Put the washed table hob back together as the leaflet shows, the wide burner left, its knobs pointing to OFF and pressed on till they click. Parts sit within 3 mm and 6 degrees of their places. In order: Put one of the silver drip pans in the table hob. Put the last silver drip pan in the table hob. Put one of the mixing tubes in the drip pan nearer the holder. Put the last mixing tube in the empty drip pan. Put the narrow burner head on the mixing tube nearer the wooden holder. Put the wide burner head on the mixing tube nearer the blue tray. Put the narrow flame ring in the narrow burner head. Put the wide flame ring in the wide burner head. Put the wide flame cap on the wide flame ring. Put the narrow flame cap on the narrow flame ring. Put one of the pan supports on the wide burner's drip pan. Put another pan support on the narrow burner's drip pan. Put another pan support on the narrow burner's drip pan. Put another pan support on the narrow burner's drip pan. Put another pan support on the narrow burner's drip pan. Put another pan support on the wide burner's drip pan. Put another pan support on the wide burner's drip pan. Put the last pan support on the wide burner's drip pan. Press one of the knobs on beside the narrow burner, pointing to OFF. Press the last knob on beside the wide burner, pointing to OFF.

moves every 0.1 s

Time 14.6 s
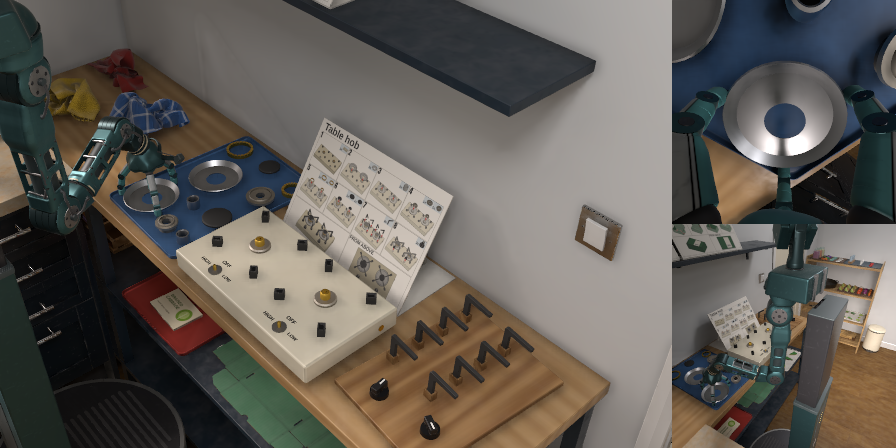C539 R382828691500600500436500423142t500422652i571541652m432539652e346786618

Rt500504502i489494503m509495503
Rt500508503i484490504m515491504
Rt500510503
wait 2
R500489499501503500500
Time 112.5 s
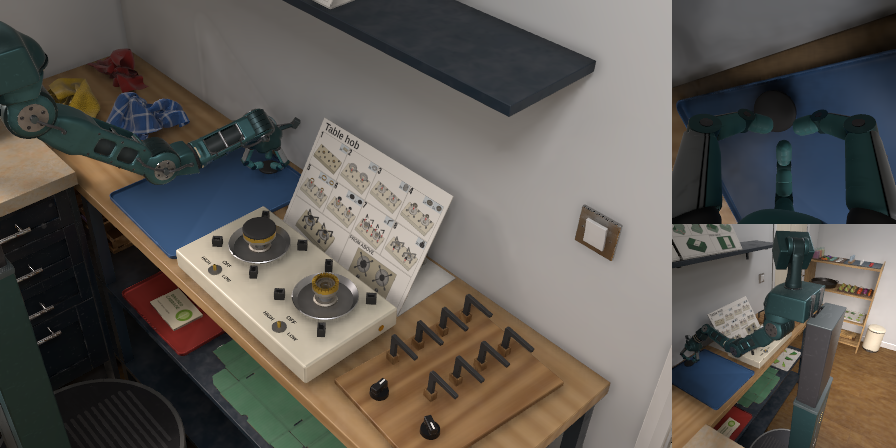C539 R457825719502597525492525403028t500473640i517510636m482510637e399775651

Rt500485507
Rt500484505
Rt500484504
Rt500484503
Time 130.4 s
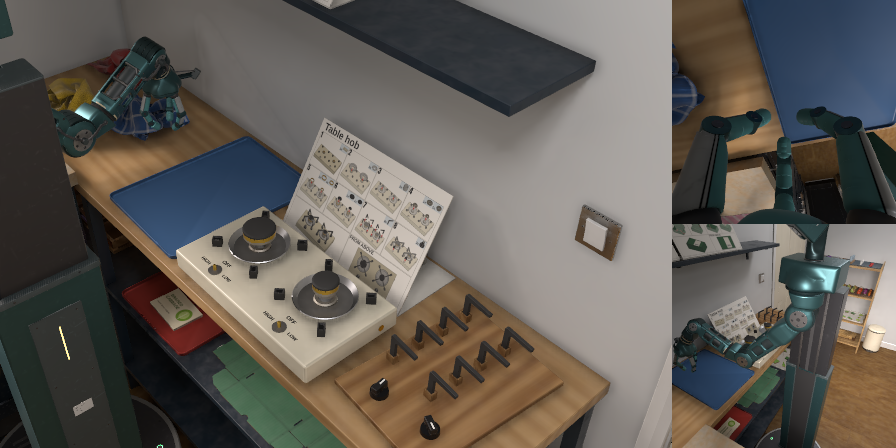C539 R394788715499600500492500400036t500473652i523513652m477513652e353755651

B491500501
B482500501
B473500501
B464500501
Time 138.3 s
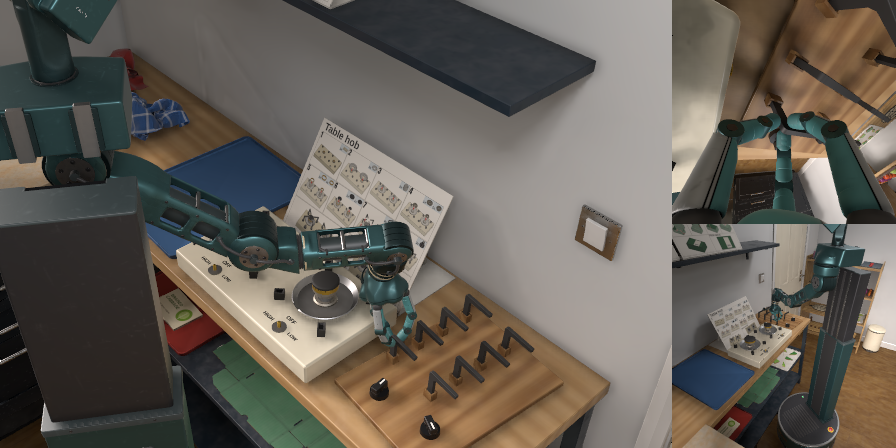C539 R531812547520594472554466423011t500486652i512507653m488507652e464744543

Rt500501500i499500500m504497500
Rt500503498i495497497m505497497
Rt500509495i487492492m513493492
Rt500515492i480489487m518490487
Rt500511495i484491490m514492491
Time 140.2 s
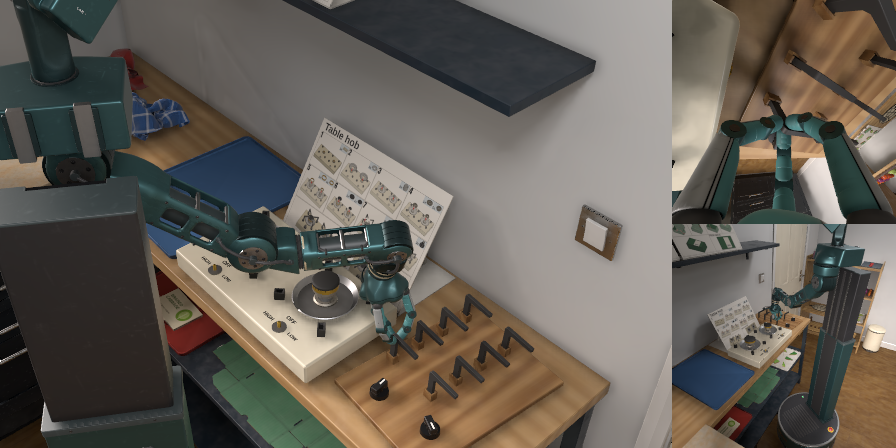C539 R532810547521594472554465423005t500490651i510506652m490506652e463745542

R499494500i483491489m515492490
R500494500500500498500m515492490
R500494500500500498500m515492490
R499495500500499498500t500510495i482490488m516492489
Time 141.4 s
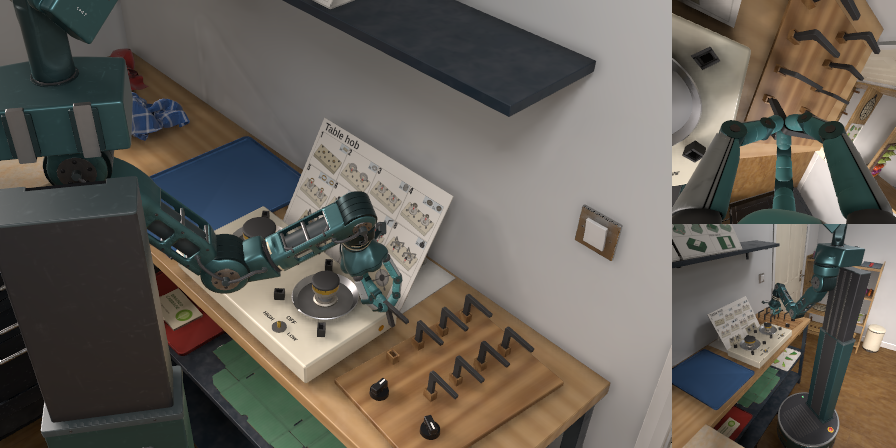C539 R525793556542588479543460419004t500490651i509505652m491505651e448759544

R466483549510507497500m520490486
R465488553511509504500m520490486
R465492554509511510500m520490487
R465495554506513515500m520490487
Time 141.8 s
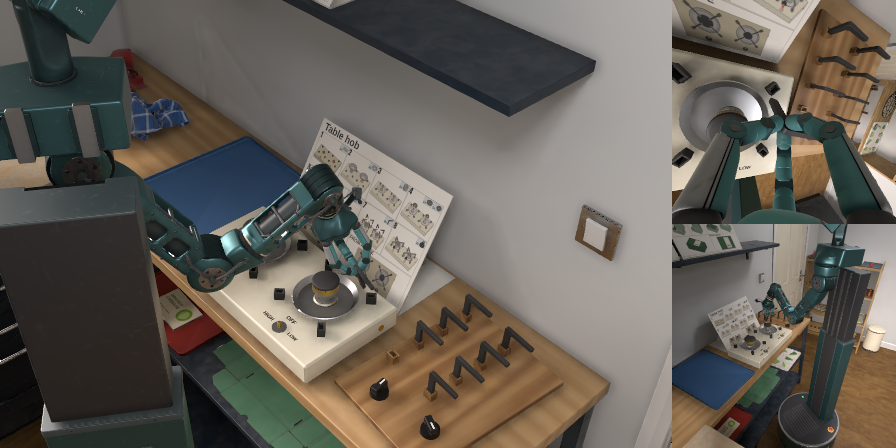C539 R510787577537592486534473410004t500490651i509505652m491505651e441763550

R465497555502515517500m520490486
R465499555499516517500m520490486
R464499556497516514500m520490486
R463499556496515512500m520490486
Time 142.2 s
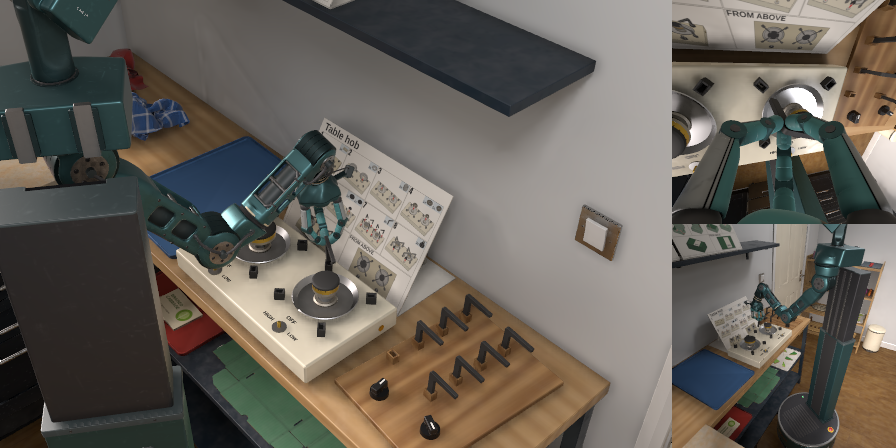C539 R495787599512597480518478404004t500490651i509505652m491505651e442758563

R462499556495515508500i478488484m521491486
R462500556495514505500i478488484m521491486
R462500556495512503500i478488484m521491486
R462501556495510501500i478489484m521491486
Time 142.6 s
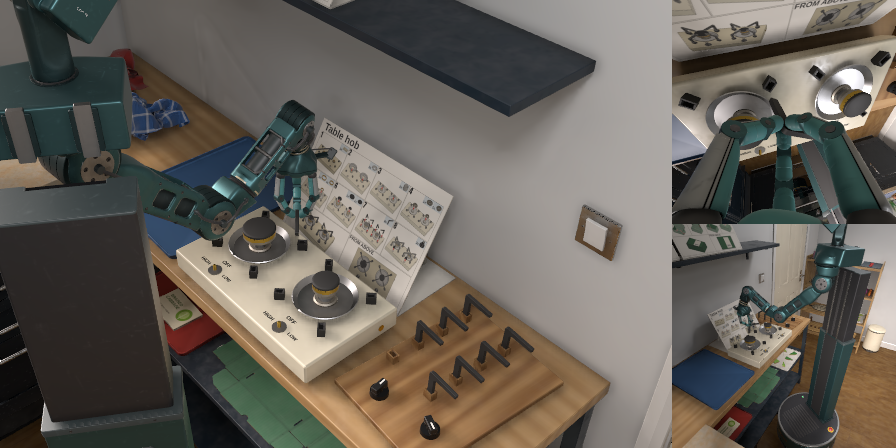C539 R481787620499596473503473404004t500490651i509505652m491505651e438753578

R463501554496508499500m521491486
R466502550496505499500m521491486
R471503542497503499500i478489485m521491486
R477504533i478489485m521491486
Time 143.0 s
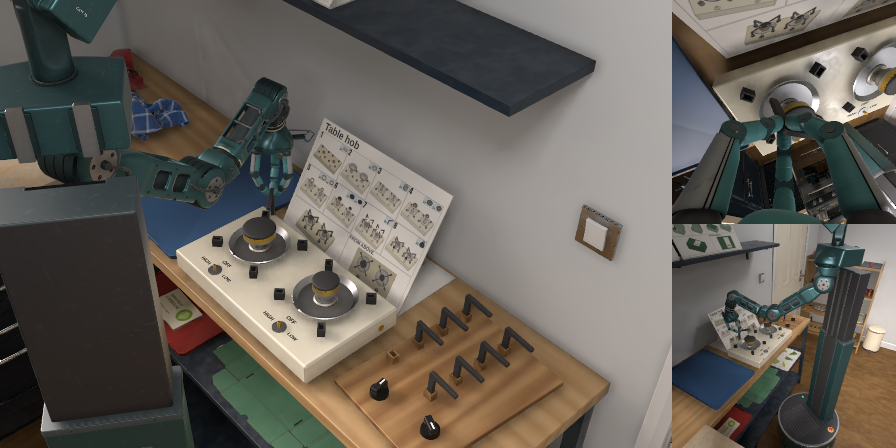C539 R464788643496594465493465407004t500490651i509505652m491505651e432745592

R485506522500500499500i478489485m521491487
R492507513500499499500i478489484m521491486
R496505505i478489484m521491486
Ri478489484m521491486
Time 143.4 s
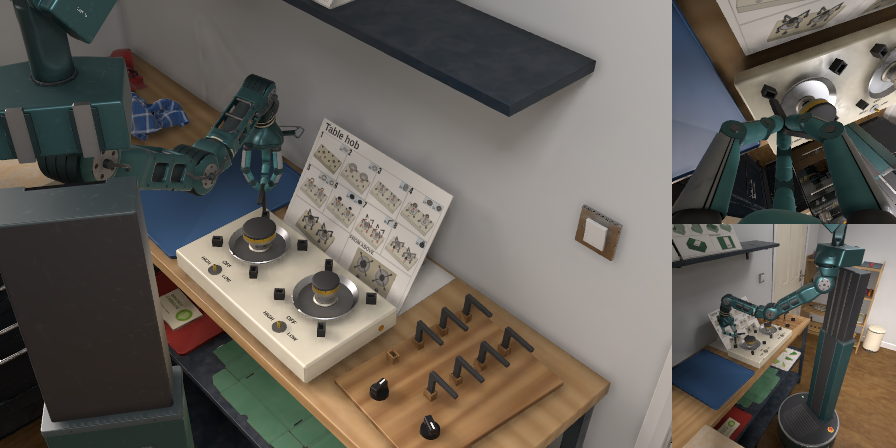C539 R460791650497593464493464407004t500490651i509505652m491505651e429742596

Ri478489484m521491486
Ri478489484m521491486
Ri478489484m521491486
Ri478489484m521491486
R500501500i478489484m521491486
R501507500501500500500i478489484m521491486
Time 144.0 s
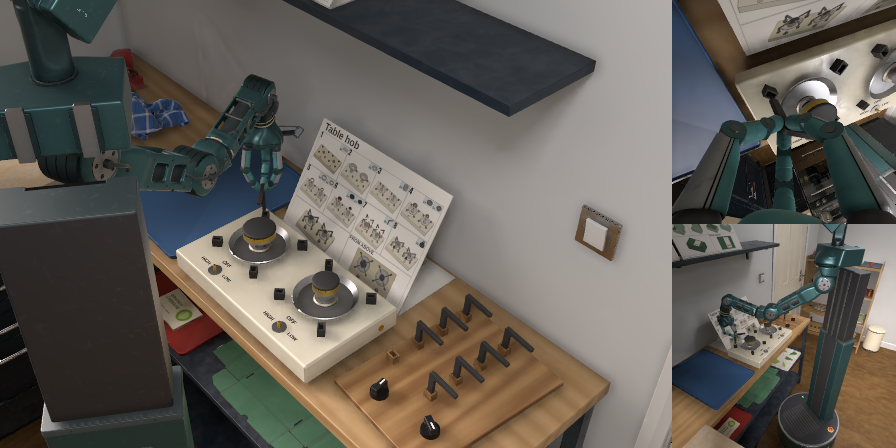C539 R460791650497594465493465407004t500490651i509505652m491505651e429742596

R501513500501500499500i478489484m521491486
R501517500i478489484m521491486
R500517500i478489484m521491486
R500514500i478489484m521491486
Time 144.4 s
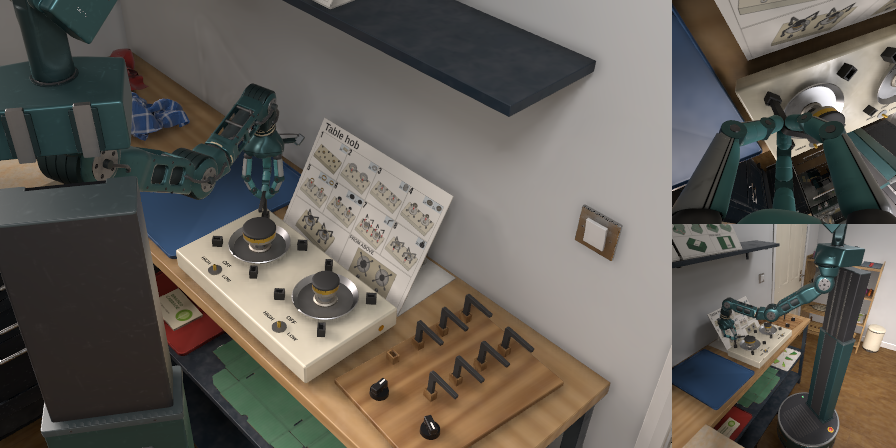C539 R460797650498594466493466406004t500490651i509505652m491505651e429744595

R500509500i478489484m521491486
R500504500i478489484m521492486
Rt500512494i478489485m521492486
Ri478489485m521492486
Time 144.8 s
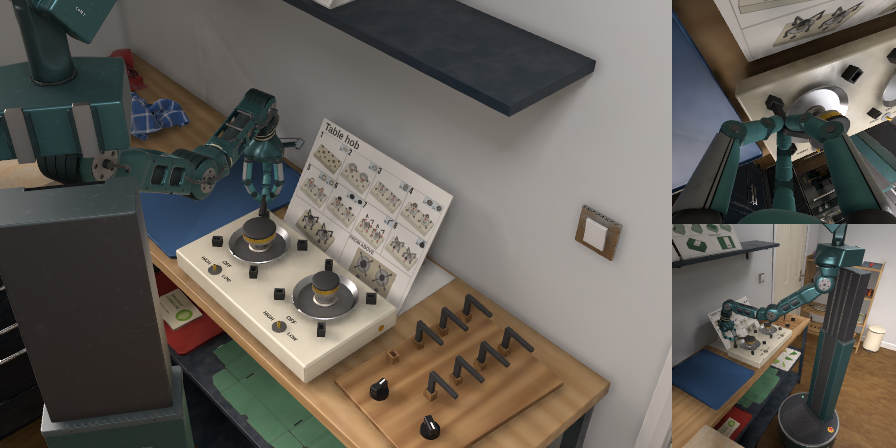C539 R460799650498594466493466406004t500490651i509505652m491505651e429744595

Ri478489485m521492487
Rt500509495i483492489m517494490
Rt500503498i494497497m506498497
Rt500499500i501500500m499500500
R500500500t500498500
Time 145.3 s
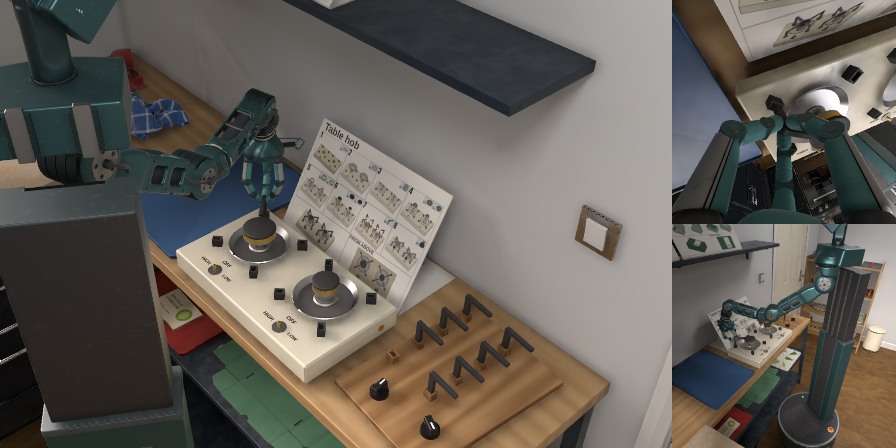C539 R460799650498594466493466406007t500490651i511506652m489506652e429744595

Rt500498500i501501500m499501500
R500499500t500497500i501501499m498501499
R500496499t500494501i505503500m495503500
R500486499t500488501i512507500m489507500
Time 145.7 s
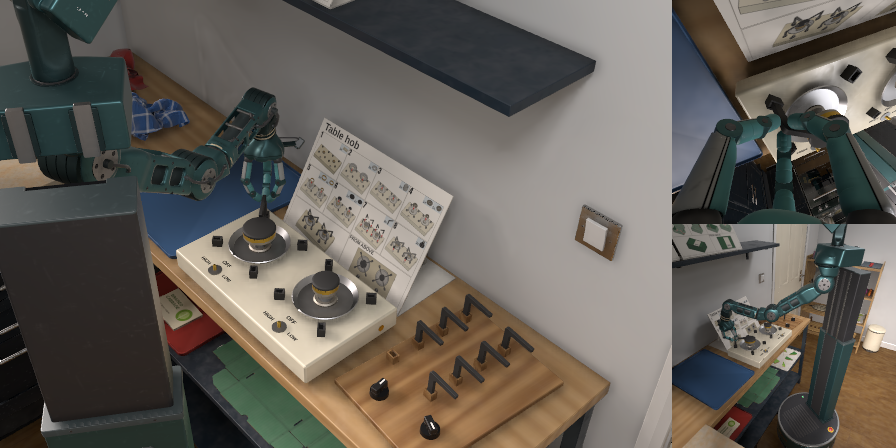C539 R460798650498594466493466406015t500485651i514508652m486508651e429744595

R501475497500501500500t500488501
R506469491501503500500t500491501m492504501
R513471481501506500500
R522481468501509500500t500498500
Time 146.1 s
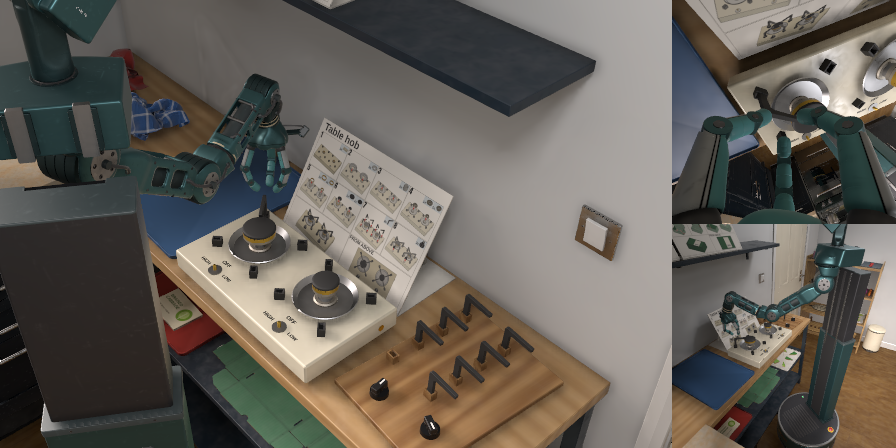C539 R464786645497595468487467406036t500474653i523513652m477513652e430745593

R530491457502512499500
R536498448502515499500
R538500444503518499500
R538500443503519498500
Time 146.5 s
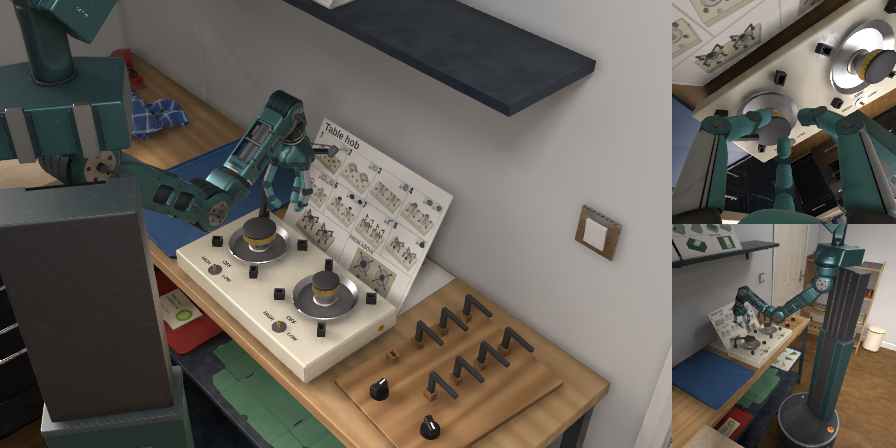C539 R477785626492596473469471409037t500473652i524514652m477513652e436752581

R538500444503519498500
R538500444503519498500
R539500444503519497500
R539500444503519496500
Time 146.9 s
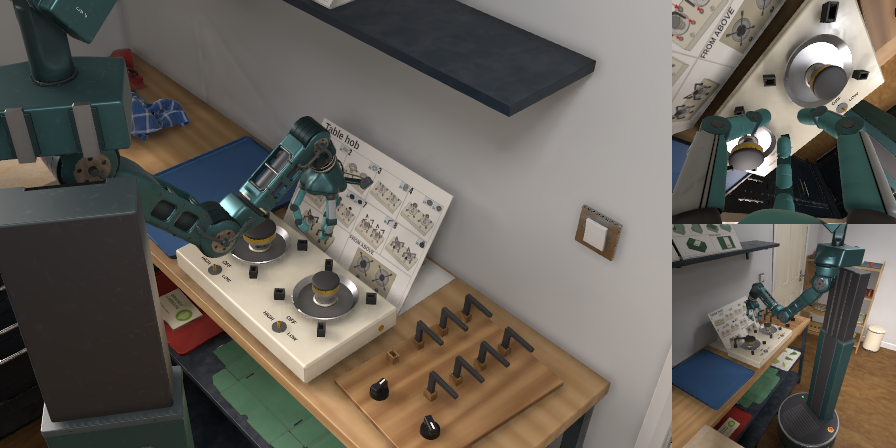C539 R495785600488598482441478422037t500473652i524514652m477513652e442757567

R538500444503520497500
R538500444503520497500
R538500444502519496500
R538500444502519495500
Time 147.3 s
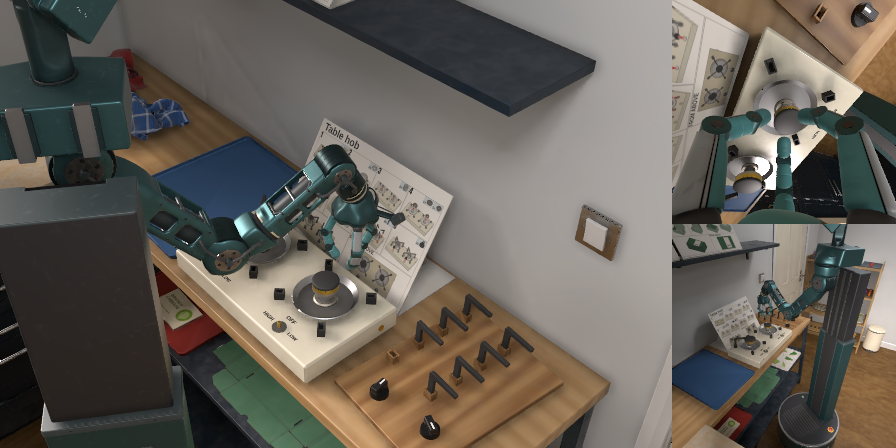C539 R511786577489599489421485441037t500473652i524514652m477513652e448757555

R538500444502518495500
R538500443503518496500
R538500443502517496500
R539499443502517495500
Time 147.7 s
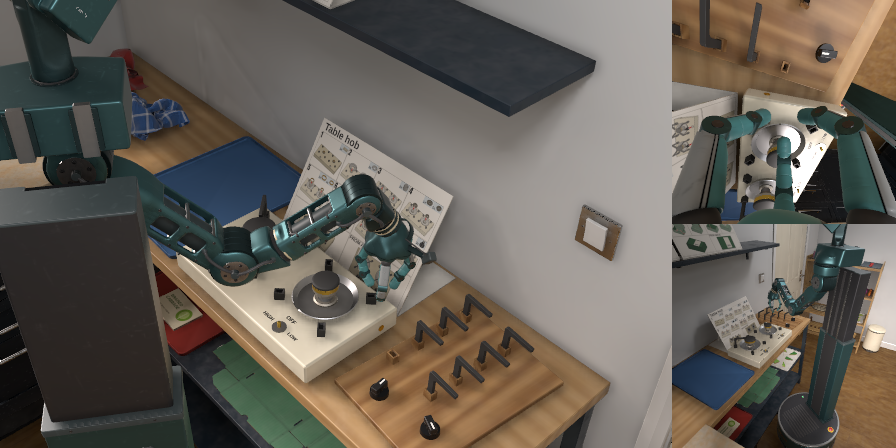C539 R527786554492600496408491463037t500473652i524514652m477513652e454754544

R539500443502516495500
R538503444501515496500
R535507448501513496500
R531515455501511496500
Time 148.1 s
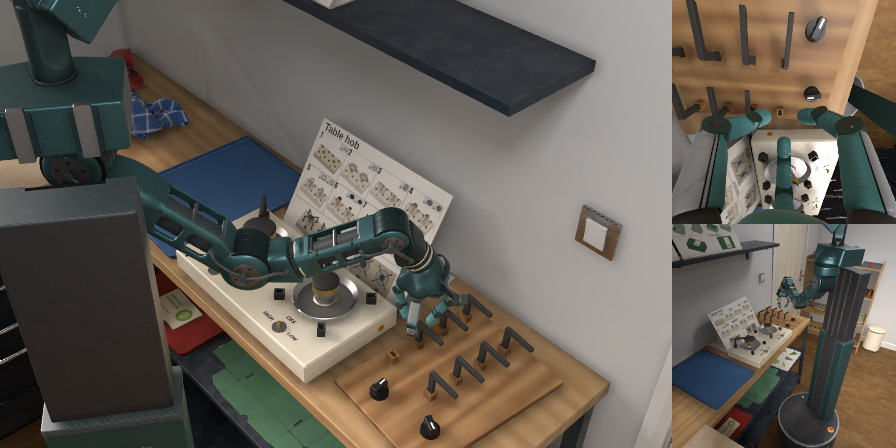C539 R543788531497600500402497483037t500473652i524514652m477513652e462746533

R525524463500509497500
R517530476500506497500
R510531487
R504527496500501498500
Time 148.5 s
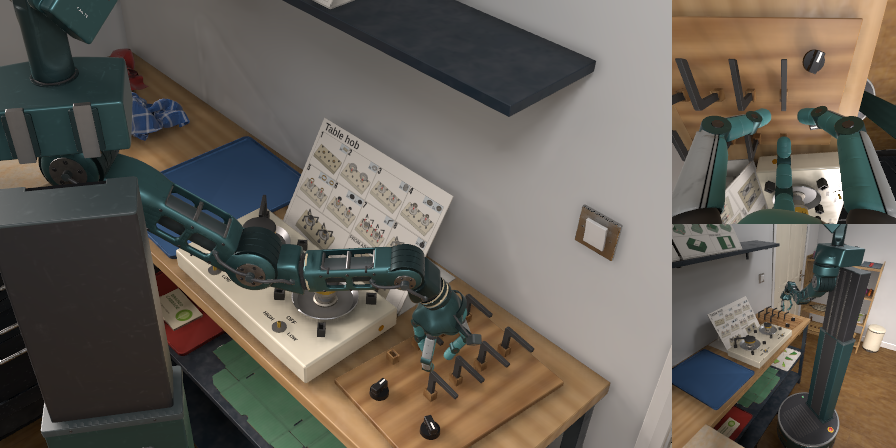C539 R549800522499600501400499490037t500473652i524514652m477513652e466741528

R501520499
R500511501
R500504501
hold
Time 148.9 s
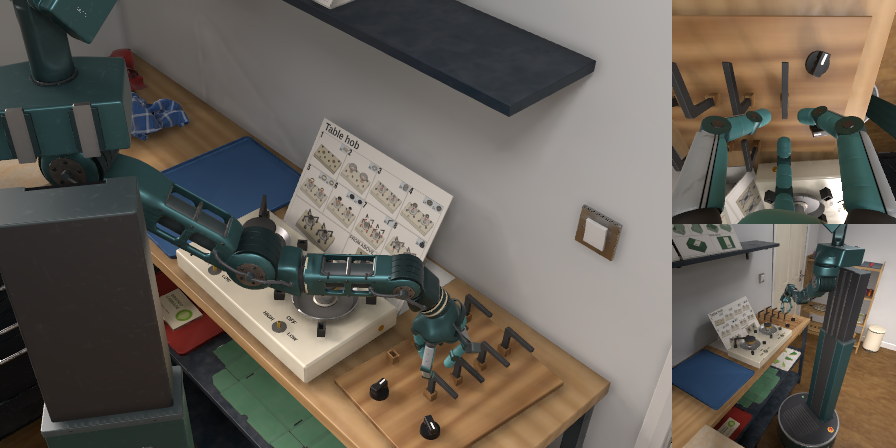C539 R549804522500600501400500491037t500473652i524514652m477513652e466741528

R500500500
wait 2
R499503500t500504500i496498500m504498500
R499508499
R499513499t500504500m504497500
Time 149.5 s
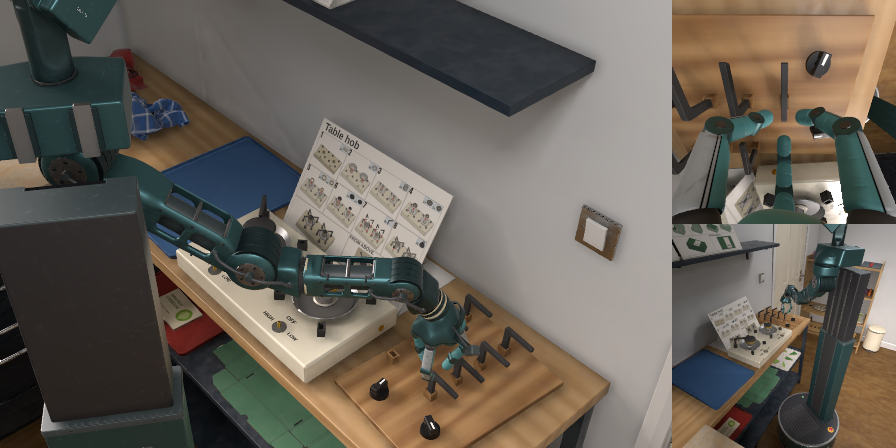C539 R549806522500600500400500491031t500477652i521512652m480512653e466741527

R500515500t500504500i496498500m504497500
R500514500t500504500i496498500m504497500
R500510500t500504500i496498500m504497500
R500504500t500504500i496498500m505497500
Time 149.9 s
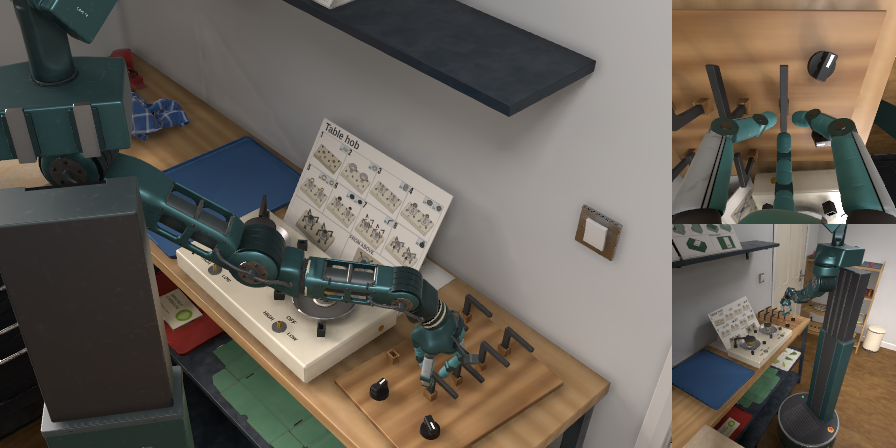C539 R549811522500600500400500491021t500481652i517510652m484509653e467739527

Rt500504500i496498500m505497500
Rt500504500i496498500m505497500
Rt500504500i496498500m505497500
Rt500504500i496498500m505497499
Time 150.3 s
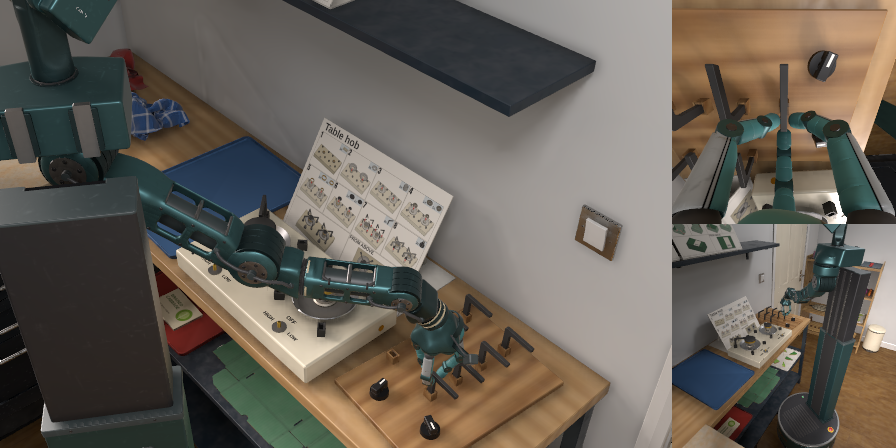C539 R549811522500600500400500491011t500486652i513507652m489506653e467739527

Rt500504500i496498500m500500499
Rt500505500i496498500
Rt500501499i499499499m503498498
Rt500506496i491495494m512493494
Rt500511493i485491490m519489490
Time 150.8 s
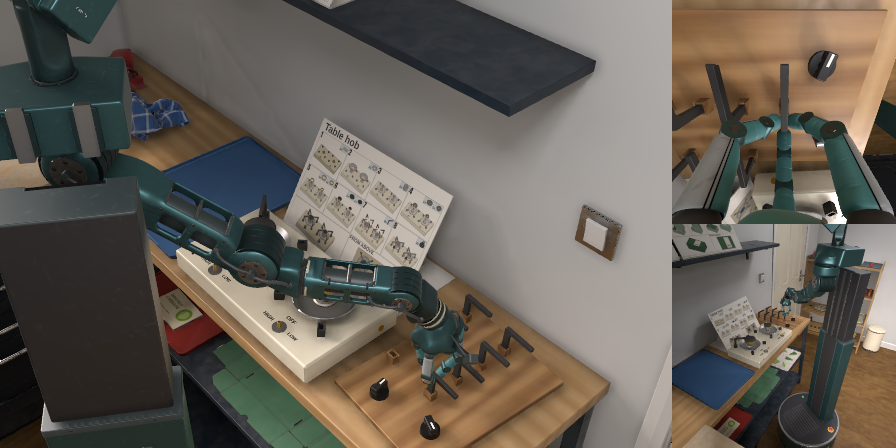C539 R549811522500600500400500491008t500488652i511506652m490506652e467739527

hold
Rt500512494i485492491
Rt500513493i483490489m517490489
Rt500515491i480489486m520489486
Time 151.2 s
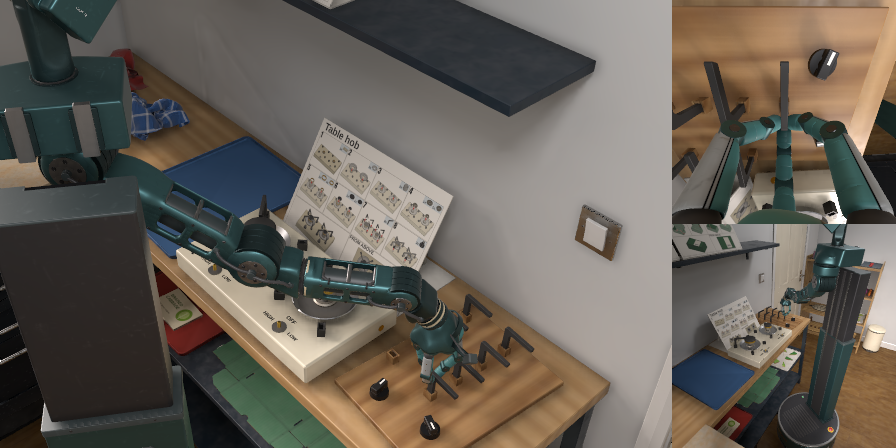C539 R549811522500600501400500491004t500489651i510506652m492505652e467740527

R501496498
R501493498
R502490498t500515492
R502487498
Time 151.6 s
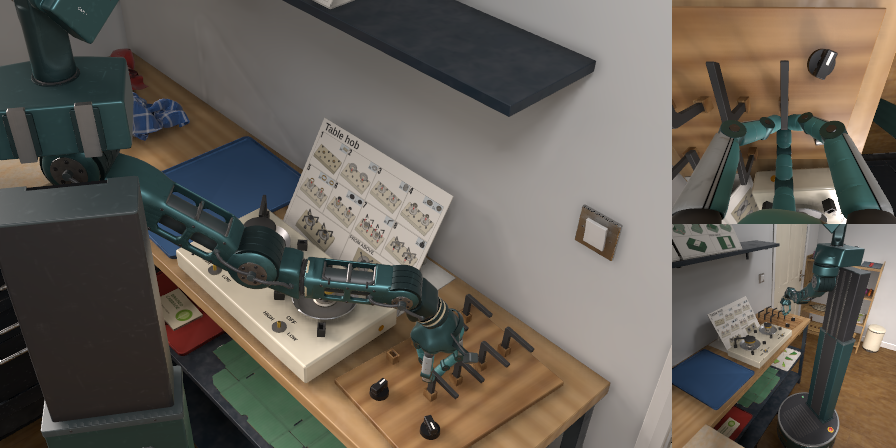C539 R549810522499600501400499491004t500489651i510506651m493504652e467740527

R501487499
R500487500m518490488
R498484502499496500500t500510495i486492492m511494494
R498477504499491500500t500511494i485491491m511493493
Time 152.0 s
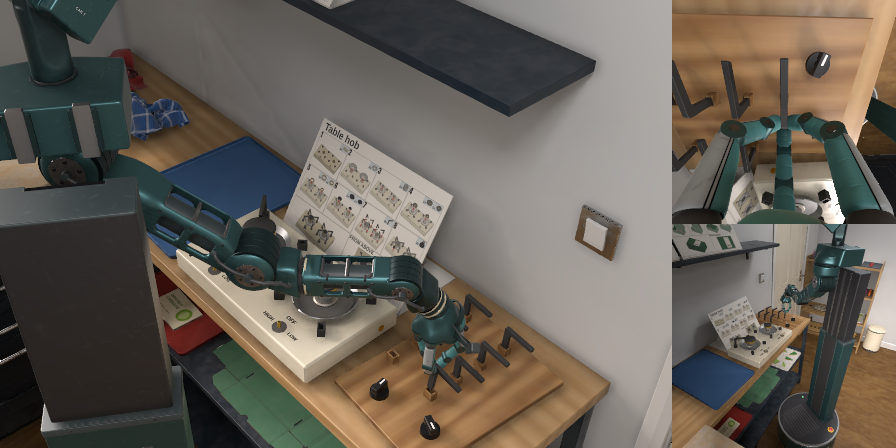C539 R549803522500600500401500487003t500489652i510506651m494504651e466741528

R496472511500479500500t500513493i483490489m513492491
R493470517500467499500t500515492i481488487m516491489
R490473523499459498500t500516491i480488486m517490488
R488479527498455497500i481487486m516490488
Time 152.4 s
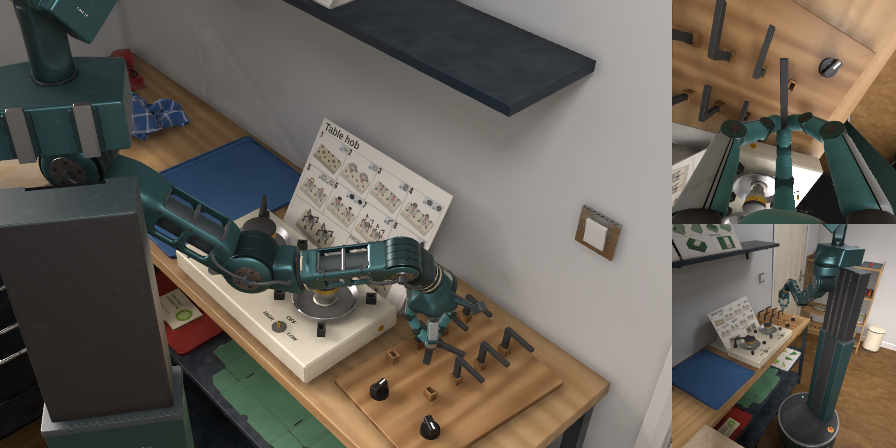C539 R547793528502600499413502450003t500489651i510506651m494503651e465743528

R488486529498454496500i481487486
R488490529497454494500i481487486m516491489
R488493528496454492500i481487486
R489495527495454490500i481487486
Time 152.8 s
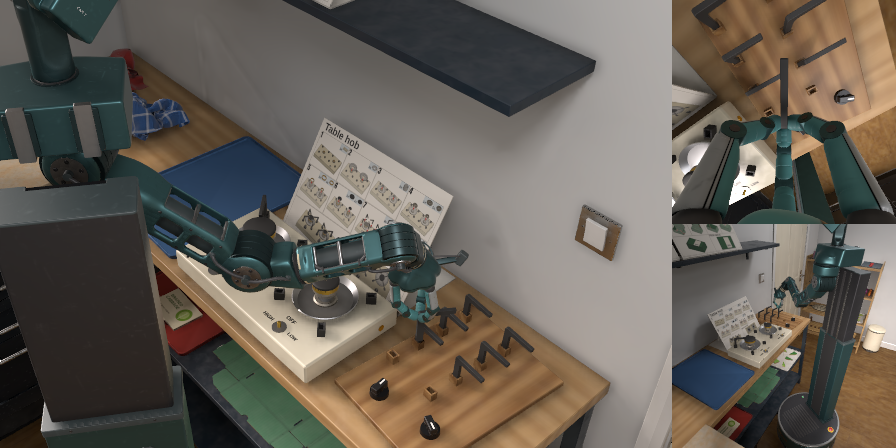C539 R541788541514599498470503405002t500489651i510506651m494503651e464745530

R489497525494456488500i481487486
R488498524492457485500i481487486
R488498524490458483500i481486486
R489499523488459481500i481486486m515491489
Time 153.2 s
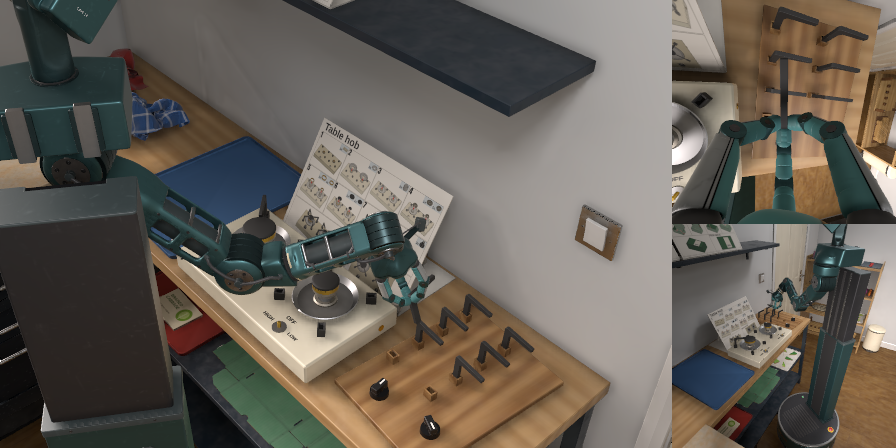C539 R537786551537593502530490405002t500489651i510505651m494503651e459750534

R489500522486460479500i481486486
R489501521484462478500t501516491i481486486
R490501521482464478500t501516491i481486486
R490501522480465477500t501516491i481486486m515491490
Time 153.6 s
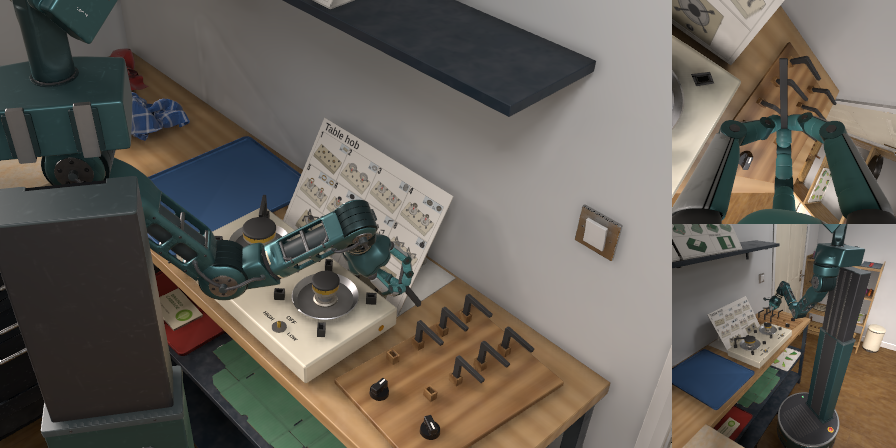C539 R534787559560580507563459433002t500489651i510505651m494503651e450758539

R489501522477465478500t501516491i482485486
R489500522475466480500t501516491i482485486
R489500523472467483500t501516491i482485486
R489500523470468486500t501516491i482485486
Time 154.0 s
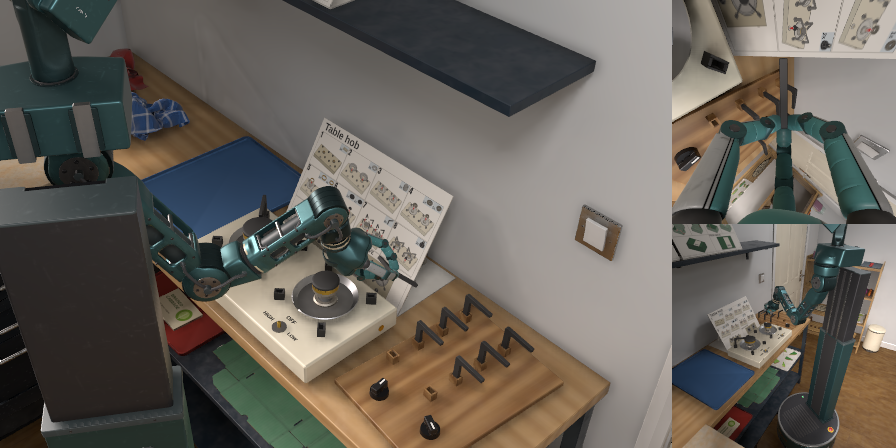C539 R530786569576563517564424496002t500489651i510505651m494503651e440765545

R489500524468468489500t501516491i482485486
R489499524467468492500t501516491i482485486
R488499524466468495500t501516491i482485486
R488500523466468498500t501516491i482484486
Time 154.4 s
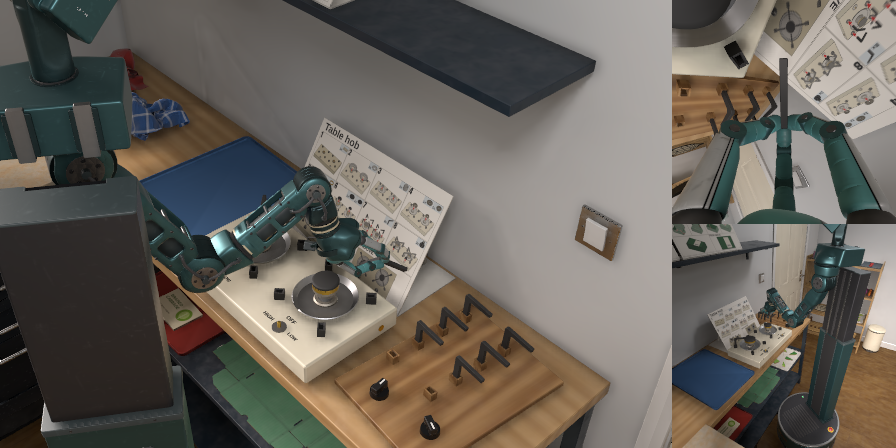C539 R525786579573564522543431557002t500489651i510505651m494503651e436766552

R488499523467468502500t501516491i482484486m514491490
R488498522468468506500t501516490i482484485
R487498522469467509500t501516490i482484485
R486499522470466511500t501516490i482484485
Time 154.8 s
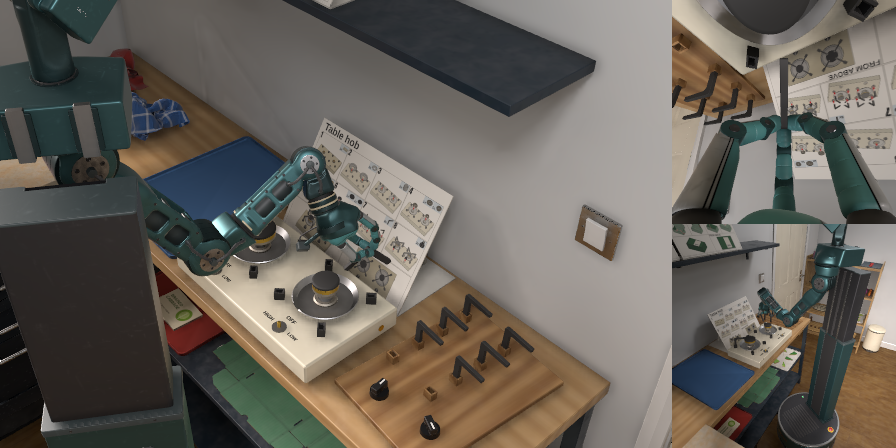C539 R519786589556580520510469594002t500489651i509505651m494503651e437763560

R485499522472465513500t501516491i482484486
R484498521474464514500t501516491i482484486m514492491
R481498520476463515500t501516491i482484486
R478499519478463516500t501516490i482484485
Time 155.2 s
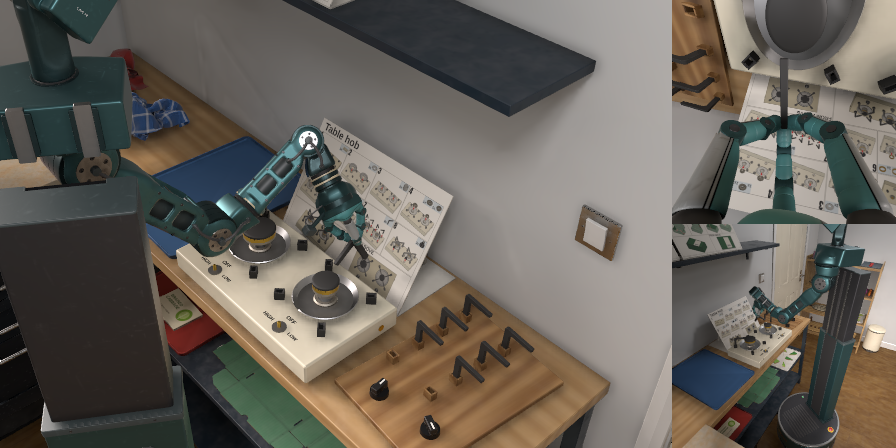C539 R511786597530595510462502593002t500489651i509505651m494503651e440758569

R476500517481463516500t501517490i482484485
R476501516484465515500t501517490i482483485m513492491
R478503515488470514500t501517490i482483485m513492491
R481505513491476512500t501517490i482483485
